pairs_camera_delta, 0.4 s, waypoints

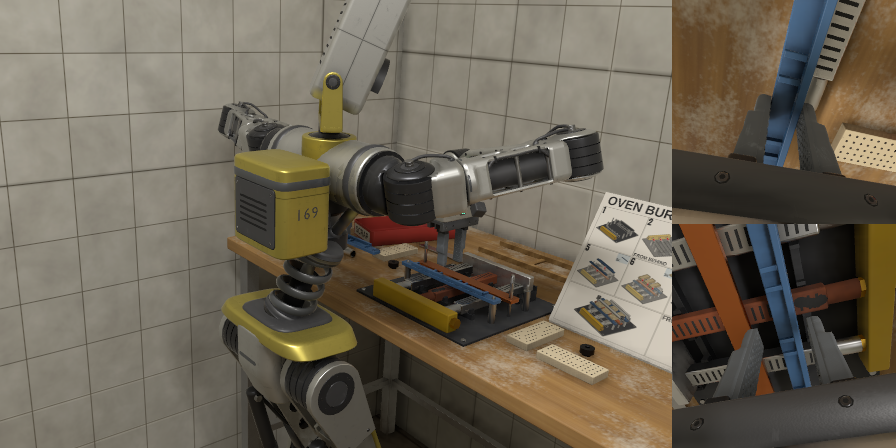R 249 73 1482, -4 96 29, -79 15 -59, 39. L 14 26 1753, -3 95 30, 78 -16 61, 23. Base. Camera 602, 3 -96 -29

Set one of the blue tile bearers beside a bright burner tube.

R: position x=+0 y=+1 z=+0 rotation rx=+0.2 ry=-0.1 rz=+0.0 | L: position x=-73 y=+8 z=+42 rotation rx=-0.1 ry=+0.7 rz=+0.3 grip=-23 | base forward=+0 left=+0 turn_left=+0.0
